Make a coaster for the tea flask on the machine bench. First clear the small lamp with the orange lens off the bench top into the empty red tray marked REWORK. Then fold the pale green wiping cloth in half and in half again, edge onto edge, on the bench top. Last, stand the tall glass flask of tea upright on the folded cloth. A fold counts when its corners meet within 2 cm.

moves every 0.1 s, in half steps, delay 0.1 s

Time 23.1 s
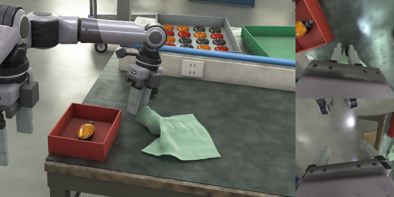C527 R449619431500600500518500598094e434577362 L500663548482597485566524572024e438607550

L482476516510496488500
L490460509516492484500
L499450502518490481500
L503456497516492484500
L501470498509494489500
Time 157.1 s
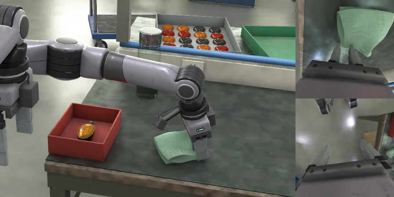C527 R449619431500600500518500598094e434577362 L542668508523596517479488597027e459611514

L501502493504500501500
hold
L501502498500500500500
hold
hold
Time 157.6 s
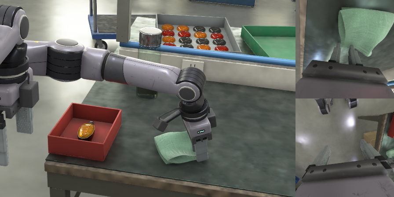C527 R449619431500600500518500598094e434577362 L542668507522596519479486597027e459611512

L500502500500500500495
L500502500501500498490
L501502498501498498490
L503502497503498500490
L503502497506498502500
L503502497507498501500
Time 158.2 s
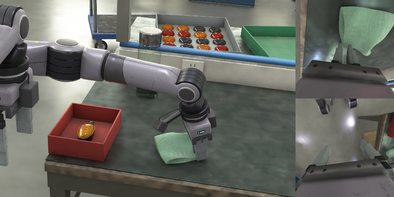C527 R449619431500600500518500598094e434577362 L542668507523595520478485596017e459611511

hold
hold
hold
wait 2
L501500498507500498500
L501498498513500497500
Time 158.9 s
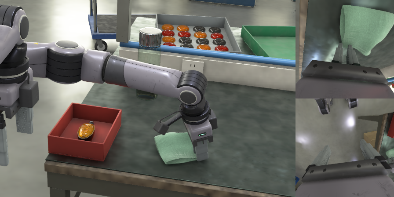C527 R449619431500600500518500598094e434577362 L542668507522595524477482596017e460611509

L500498500510498498500
L499500504504494498500
L498500509501490498500
L498500509500490500500
L499500507500490500500
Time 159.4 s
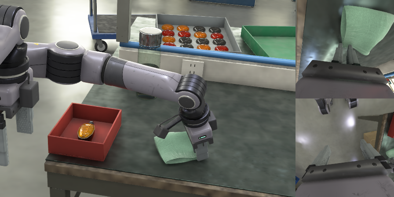C527 R449619431500600500518500598094e434577362 L542668507523593530473476593017e460611508

L499500507501492498500
L498500506501492498500
L498500506500492500500
L500500503500494500500
hold
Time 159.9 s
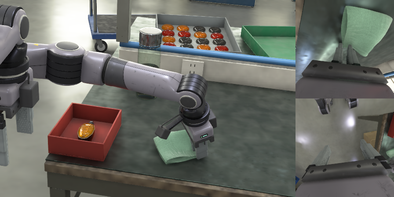C527 R449619431500600500518500598094e434577362 L542668509521592532466476591017e460611507

hold
L501496498
L502490494
L501482496
L498478499496498502493
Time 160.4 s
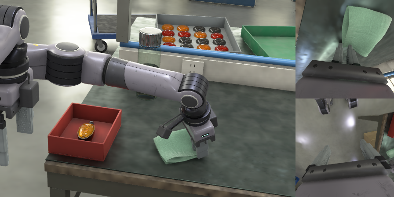C527 R449619431500600500518500598094e434577362 L542667509521592533465476590017e460611505

L490484502489492504500
L483494502482488506490
L479502506478486508500
L481504505478486508483
L485508503484490507500
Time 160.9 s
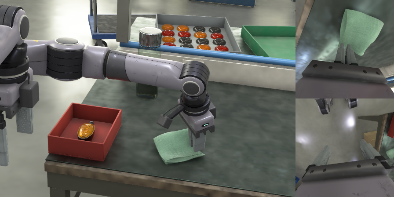C527 R449619431500600500518500598094e434577362 L539664509515596523459485590004e460609508

L489510501489494504500
L494514501495496503500
L499514502
L498514499500500500500
L500514500
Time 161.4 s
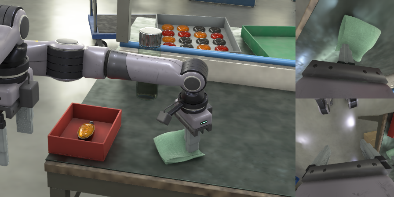C527 R449619431500600500518500598094e434577362 L537667510509598515454491588000e460610508

hold
hold
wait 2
L500502500500500500510
L500502500500500500507
hold
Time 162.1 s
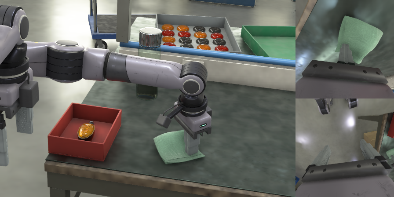C527 R449619431500600500518500598094e434577362 L537668510510598515454491588000e460611509

hold
hold
L499502502
L499502504502500501511
L498502506504500501500
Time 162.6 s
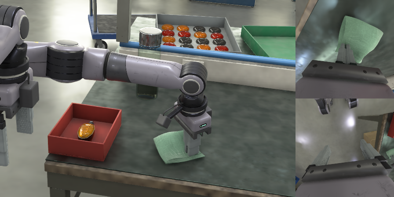C527 R449619430500600500518500598094e434577362 L537668509510598515454491588004e459611510

L498500506504500501517
L496502507504500501500
L496502507504500501507
L496502507502500501500
L497502510499500502507
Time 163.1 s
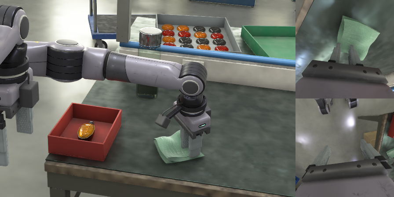C527 R449619430500600500518500598094e434577362 L536668511509598518454488588028e459611510

L497502510497500500500
L496502507497500500506
L496502507
L496502507499500502507
L495502509497500500500
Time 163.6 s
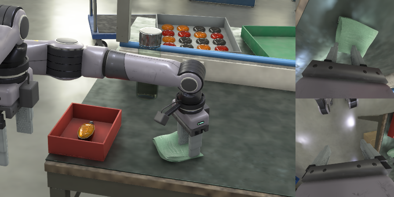C527 R449619431500600500518500598094e434577362 L535668513509598517454489588040e459611513

L496500507497500500507
L496502507
L496502507499500502506
L495502509
L496500507497500500507
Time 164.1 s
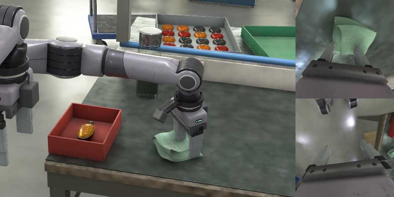C527 R449619430500600500518500598094e434577362 L534668515508599515454490588060e458611516

L498500506
L498500506
L496500507499500502500
L496502507
hold
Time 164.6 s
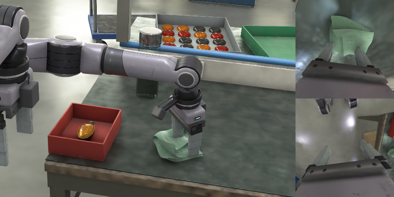C527 R449619431500600500518500598094e434577362 L533668516507599513454492589067e457611518

hold
hold
L500500500494500498500
L500500500491500495500
L501502498491500495500
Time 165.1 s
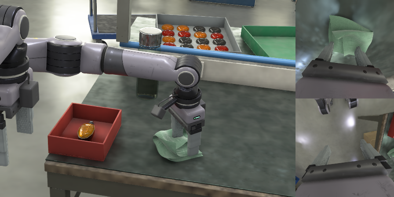C527 R449619430500600500518500598094e434577362 L533668517508599511455493589067e457612519

L504500493491500495500
L507500488
L506500487
L507500485501500498500
L506500487
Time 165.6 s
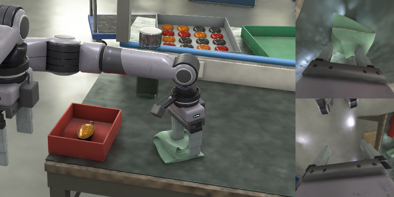C527 R449619431500600500518500598094e434577362 L534668515511599506454500589067e456612521

L506500487
L505500488
L504500493
hold
hold
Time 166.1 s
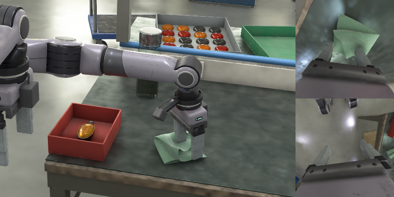C527 R449619431500600500518500598094e434577362 L535668512511599506454500589067e457612518

hold
L500490500
L500480500
L500472500
L502472501500500500497
L504472498501506498500
